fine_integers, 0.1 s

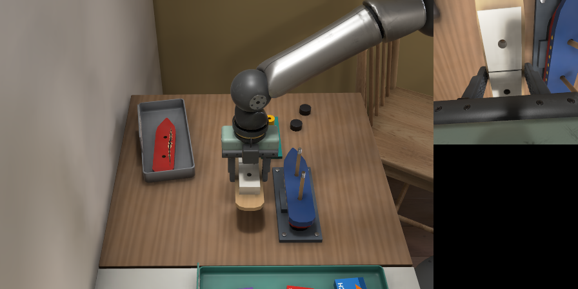R 697 48 98, 0 0 -100, -100 -1 0, 57. Base. Camera 743 828 929, 2 -72 -69, -100 -1 -2
69670,4822,9800,-22277,22104,20,5702,0,0,0

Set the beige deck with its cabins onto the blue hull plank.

67078,5250,14240,-22327,22155,234,4706,-20,2,0
